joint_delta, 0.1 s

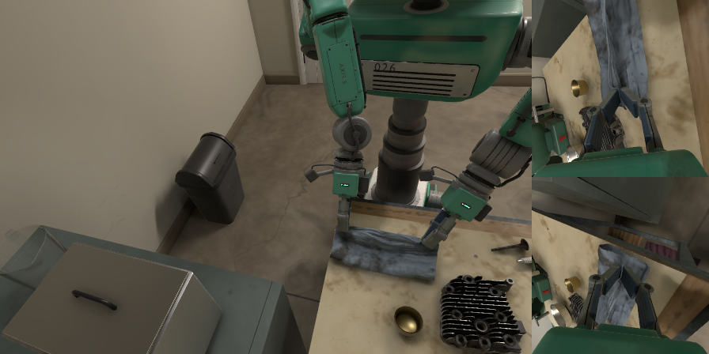R joints 143 -13 25 109 -95 -15 19, 548 -60 898, 55 7 -83, -82 -11 -55, 3. L joints 141 4 19 122 -4 17 102, 528 118 897, 55 -35 -75, -83 -11 -55, 3. Torso joints 236. Base. Camera 951 66 1529, -56 -42 -71, -43 88 -19

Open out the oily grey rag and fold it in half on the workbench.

R473530525525365446612497 L489478492517488545518497 B500500500
